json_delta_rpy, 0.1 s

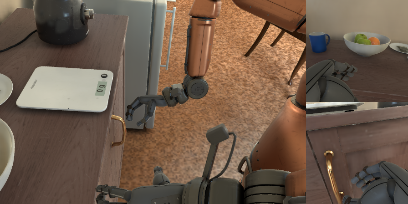R 493 -256 252, 55 60 -58, 74 -68 0, 27, tips 13 23 103, 18 61 105, 3 64 104, -10 65 102. L 526 81 463, 28 -74 -62, -94 -34 -2, 81, tips 13 10 103, 18 -89 104, 3 -89 105, -11 -90 102. Camera 545 310 845, -13 -73 -67, -99 11 7

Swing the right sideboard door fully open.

{"right": {"position": {"x": 8.1, "y": 6.4, "z": -2.9}, "grip": 0.41, "thumb": {"thumb_x": -0.8, "thumb_y": -10.0, "thumb_z": 2.8}, "index": {"index_x": 0.0, "index_y": 5.8, "index_z": 1.6}, "middle": {"middle_x": 0.0, "middle_y": 2.2, "middle_z": 1.1}}}
